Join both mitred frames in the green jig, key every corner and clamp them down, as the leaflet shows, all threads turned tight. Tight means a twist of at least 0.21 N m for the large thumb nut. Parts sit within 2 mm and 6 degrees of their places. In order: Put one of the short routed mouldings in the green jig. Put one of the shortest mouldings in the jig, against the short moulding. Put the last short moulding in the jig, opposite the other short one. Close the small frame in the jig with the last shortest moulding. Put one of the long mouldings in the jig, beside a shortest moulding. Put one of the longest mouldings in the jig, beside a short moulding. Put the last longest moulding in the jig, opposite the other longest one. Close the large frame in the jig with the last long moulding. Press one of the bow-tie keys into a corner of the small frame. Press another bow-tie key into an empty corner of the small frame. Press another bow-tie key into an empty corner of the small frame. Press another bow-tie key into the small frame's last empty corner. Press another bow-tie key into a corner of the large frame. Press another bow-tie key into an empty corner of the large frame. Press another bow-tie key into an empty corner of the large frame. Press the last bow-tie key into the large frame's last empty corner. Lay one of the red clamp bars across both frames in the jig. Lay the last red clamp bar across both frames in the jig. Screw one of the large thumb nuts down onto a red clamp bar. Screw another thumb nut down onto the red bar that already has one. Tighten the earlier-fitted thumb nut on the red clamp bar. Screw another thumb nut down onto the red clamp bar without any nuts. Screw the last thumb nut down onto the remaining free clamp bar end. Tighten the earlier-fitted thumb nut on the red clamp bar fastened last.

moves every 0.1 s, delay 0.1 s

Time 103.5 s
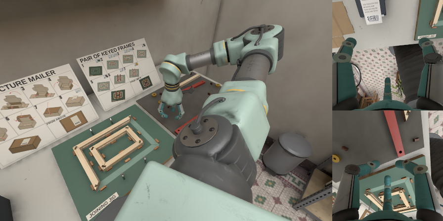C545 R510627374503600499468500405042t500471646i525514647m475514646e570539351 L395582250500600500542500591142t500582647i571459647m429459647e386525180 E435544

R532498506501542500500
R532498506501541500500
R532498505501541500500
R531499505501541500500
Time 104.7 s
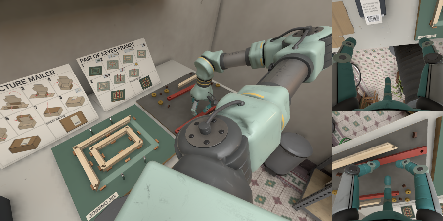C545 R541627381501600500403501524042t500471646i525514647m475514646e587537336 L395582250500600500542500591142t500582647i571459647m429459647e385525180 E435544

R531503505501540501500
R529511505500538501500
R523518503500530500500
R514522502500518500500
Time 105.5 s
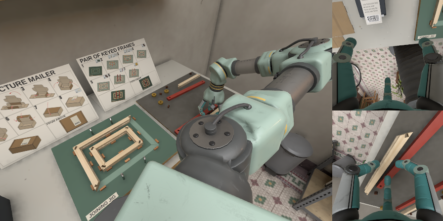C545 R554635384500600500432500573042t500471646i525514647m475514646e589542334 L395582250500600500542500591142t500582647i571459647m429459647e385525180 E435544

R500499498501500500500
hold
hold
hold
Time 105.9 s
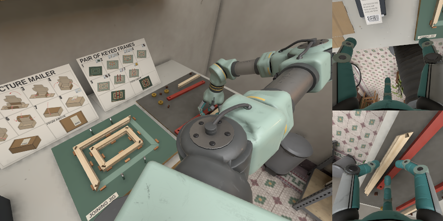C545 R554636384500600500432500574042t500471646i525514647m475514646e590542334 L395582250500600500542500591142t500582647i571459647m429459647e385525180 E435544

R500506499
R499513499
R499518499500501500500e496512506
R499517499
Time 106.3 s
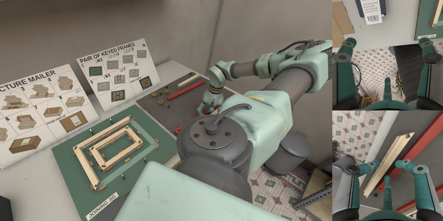C545 R554639384500600500432500574042t500471646i525514647m475514646e589543335 L395582250500600500542500591142t500582647i571459647m429459647e385525180 E435544

R499515499
R500511499
R500507499
hold
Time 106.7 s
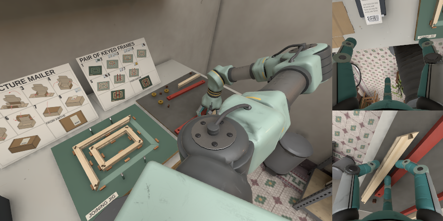C545 R553643384500600500433500574042t500471646i525514647m475514646e588545336 L395581250500600500542500591142t500582647i571459647m429459647e385524180 E435544

hold
R501499499
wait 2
Rt500505500i496497500m504498500
hold
Rt500505500i496497500m504498500
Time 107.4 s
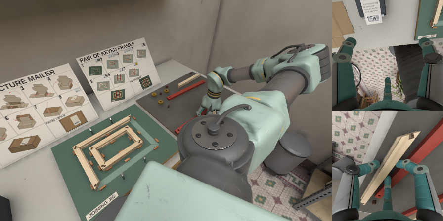C545 R553644384500600500433500574038t500473646i523513647m476514646e588546336 L395581250500600500542500591142t500582647i571459647m429459647e385524180 E435544

Rt500505500i495497500m504498500
Rt500499500i500500499m504497500
Rt500499500i501500500m504497500
Rm504497500
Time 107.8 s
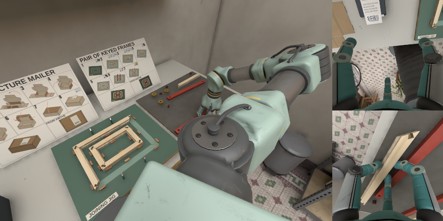C545 R553644384500600500433500574032t500475647i521512647m481512647e588546336 L395581250500600500542500591142t500582647i571459647m429459647e385524180 E435544

Rm504497500
Rm505496500
R500499498m505496500
Rm506495499
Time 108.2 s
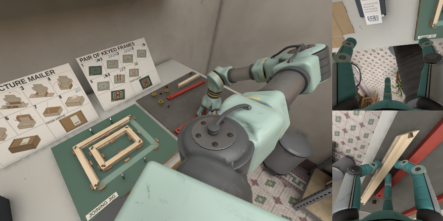C545 R553644384500600500433500574031t500474647i522512647m484511648e588546336 L395581250500600500542500591142t500582647i571459647m429459647e386524180 E435544

Rm506495499
Rm507494499
hold
Rm507494498
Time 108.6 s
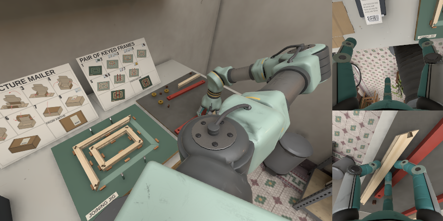C545 R553644384500600500433500574028t500473647i522512647m488509649e588546336 L395581250500600500542500591142t500582647i571459647m429459647e385524180 E435544

Rm507493498
Rt500508498i492495497m510491494
Rt500508497
R501499499500500500500i493496497
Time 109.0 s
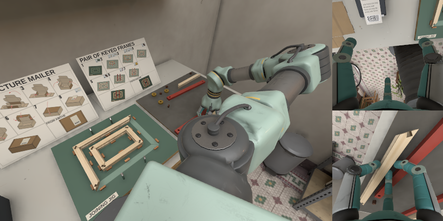C545 R553644384500600500433500574022t500474647i518510646m494508648e588545336 L395581250500600500542500591142t500582647i571459647m429459647e386524180 E435544

Rt500508497i496498498m506492495
R500493499i496498499m507491495
R500482499t500509497i496497498m507491494
R500467499t500510497i496497498m508490494
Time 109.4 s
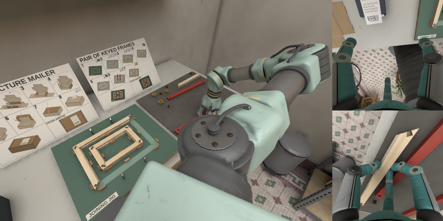C545 R553643384500600500433500574016t500475647i513508644m497507646e588545336 L395581250500600500542500591142t500582647i571459647m429459647e385524180 E435544

R501454498t500511496i496497498m508490494
R500451498t500512496i496497498m508489494e506481490
R500458498t500513495i494496497m507488493e505484491
R500471499t500514494i493496496m508488492e502491496
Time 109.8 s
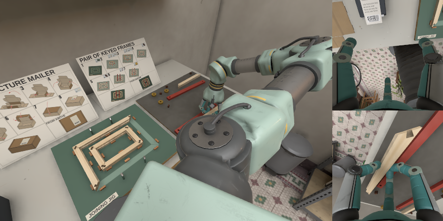C545 R553629384500600500433500574015t500475647i512507643m499507645e590538332 L395581250500600500542500591142t500582647i571459647m429459647e385524180 E435544

R501485499t500515494i492495496m509487492
Rt500516493i491494495m509486491
Rt500517493i490494495m510486490
Ri490493494m511485489
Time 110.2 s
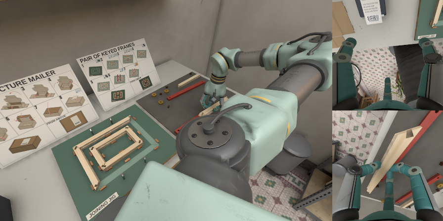C545 R553625384500600500433500574014t500476647i511507643m499507645e591537331 L395582250500600500542500591142t500582647i571459647m429459647e385525180 E435544

Rt500518492i489493493m512484488
Rt500519491i488492492m513483487
B498495502
Rt500521490i486491491m514482485 B493486507
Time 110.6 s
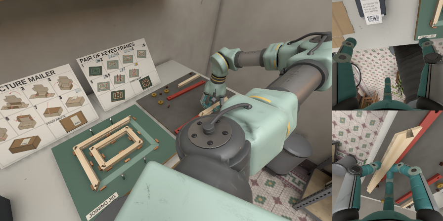C545 R554624384500600500433500574014t500476646i511507643m499507645e591537332 L395582250500600500542500591142t500582647i571459647m429459647e386525181 E435544

Rm515482484 B489476512
Rt500522490i485490490m516481484 B484467517
Rt500523489i484490489m517480483 B481459521
Ri483489488m520482481 B477451524
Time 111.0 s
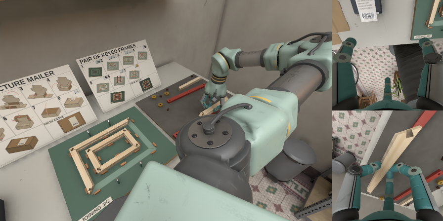C545 R554624385500600500433500574013t500476646i511507643m500507645e592538332 L396582250500600500542500591142t500582647i571459647m429459647e386525181 E435544

Rt500524488i482489487m521481479 B475445527
Rt500525488i481488487 B473442529
Rt500525487i480487485m522480477 B473440530
Rt500526487 B473440530
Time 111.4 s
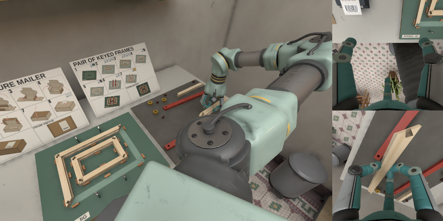C545 R553625384500600500433500574013t500477646i511508643m500508645e591538331 L395582250500600500542500591142t500582647i571459647m429459647e385525181 E435544

Rt500526486i479486484m523479476 B473441530
Rt500527486i478486483m524478475 B474445528
Rt500528485i477485482m524478473 B477449525
Rt500528484i476485481m525478472 B480456522
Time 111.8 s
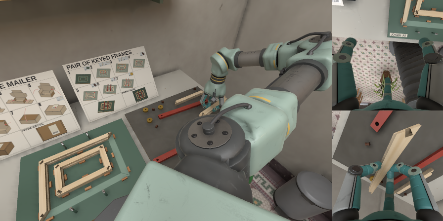C545 R553625384500600500433500574013t500477646i511507643m501508645e590537331 L395582250500600500542500591142t500582647i571459647m429459647e384525179 E435544

Rt500529484i476485480m526477471 B483464518
Rt500529483i475484479m526477470 B487473513
Rt500530483i474484478m527476469 B492483508
Rt500531482i473483477m527476468
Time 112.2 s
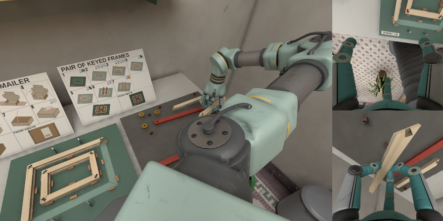C545 R552625383500600500433500574013t500477646i511508643m501508644e589537330 L394582249500600500542500591142t500582647i571459647m429459647e384525178 E435544

hold
hold
R489498493500493500500 B500500500
R478500489500485500500
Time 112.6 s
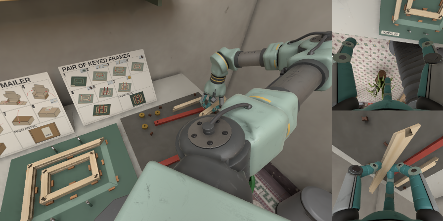C545 R553624384500600500432500573013t500478646i511508643m501508644e592537332 L395582250500600500541500591142t500582647i571459647m429459647e386525180 E435544

R462501482500475501500
R450499476500468501500
R441498471500464501500
R437497469500462501500
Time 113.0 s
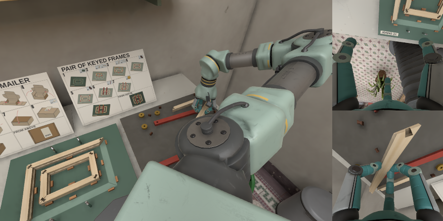C545 R537625376499600500411499546013t500478646i511508643m501508644e586536335 L395582250500600500542500591142t500582647i571459647m429459647e385525180 E435544

R437497469500462501500e476508527
R438498469500462501500
R440499469500462501500
R441499468500462501500
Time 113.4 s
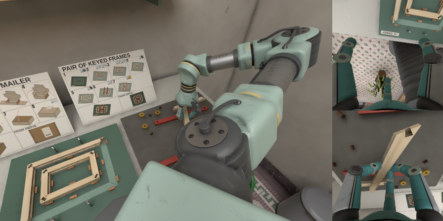C545 R516625367499600500400499503013t500478646i511508643m501508644e578539345 L395582250500600500542500591142t500582647i571459647m429459647e386525180 E435544

R441498466500462501500
R442498463500462501500
R443498460500462501500
R445499458500462502500
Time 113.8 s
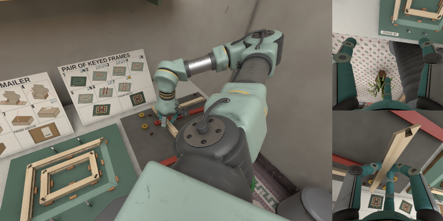C545 R496625355498600499409498459013t500478646i511508643m501508644e564545356 L395582250500600500542500591142t500582647i571459647m429459647e386525180 E435544

R446499457501462502500
R448498455501463502500
R450498453501463502500
R451498451501464501500e427530516
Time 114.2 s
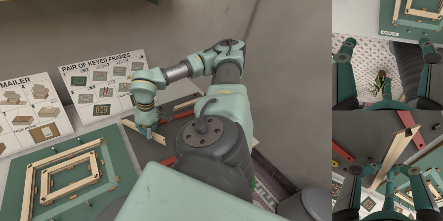C545 R477625340497600499436497423013t500478646i511508643m501508644e545555364 L396582250500600500542500591142t500582647i571459647m429459647e386525180 E435544

R453498449501464501500e424525512
R454498448501464501500
R456498447501464502500
R457499446501464502500
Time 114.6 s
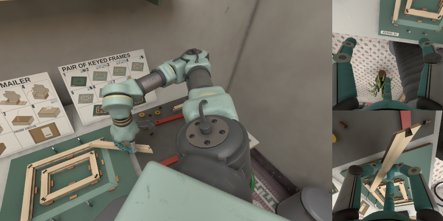C545 R461625323497600498473497404013t500478646i511508643m501508644e519563367 L396582250500600500542500591142t500582647i571459647m429459647e386525180 E435544

R457499446501465502500
R457499446501465501500
R458500447501466501500
R460502449501467502500
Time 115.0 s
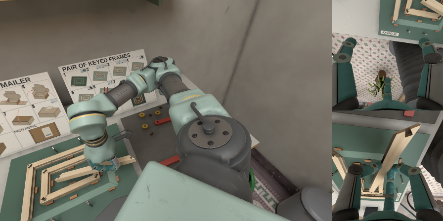C545 R447625305496600498515499401013t500478646i511508643m501508644e491567362 L396582250500600500542500591142t500582647i571459647m429459647e386525180 E435544

R465510455501471502500
R472517463501476502500e455508476
R482522476500485501500e472510482
R491521487500492501500
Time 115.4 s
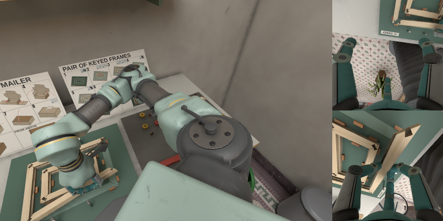C545 R436630292495600498544500410013t500478646i511508643m501508644e474570354 L396582250500600500542500591142t500582647i571459647m429459647e387525181 E435544

R497515495
R500508498
Rt500530483
hold
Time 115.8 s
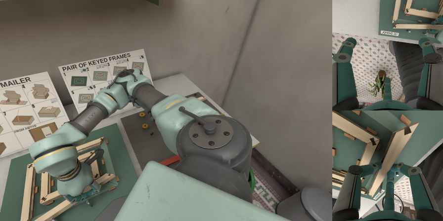C545 R435634291495600497546500411013t500478646i511508643m501508644e473572353 L396582250500600500542500591142t500582647i571459647m429459647e386524180 E435544

hold
R501499499
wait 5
R501499500
hold
hold
hold
Re497493500
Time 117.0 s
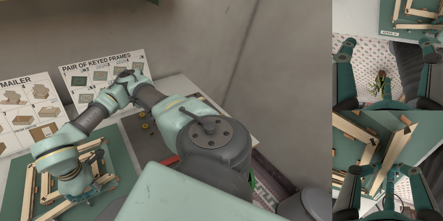C545 R435634291495600497546500411013t500478646i511508643m501508644e474572353 L396582250500600500542500591142t500582647i571459647m429459647e386524180 E435544

R501499499501499499500e492481500
R501499499e489471500
Re487465499
R501499499500500500500e488461499
